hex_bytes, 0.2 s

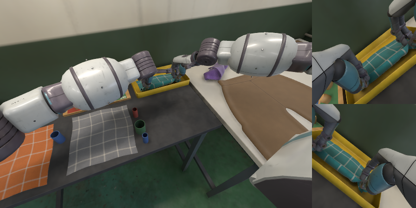R 121 482 630, -7 99 10, -52 -12 85, 0, tips 23 53 152, 30 72 154, 6 61 152. L -49 484 566, -1 99 11, 19 11 -98, 0, tips 20 -46 152, 30 -57 153, 6 -60 153. Head -32 49. Camera 531, 0 75 66, 100 0 0

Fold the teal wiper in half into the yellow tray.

8008017F8800800800EB57E36988648058BC8357FE8A981C8007FC7F1800800800EFF7E493B85E8146CD8497FC743821800800
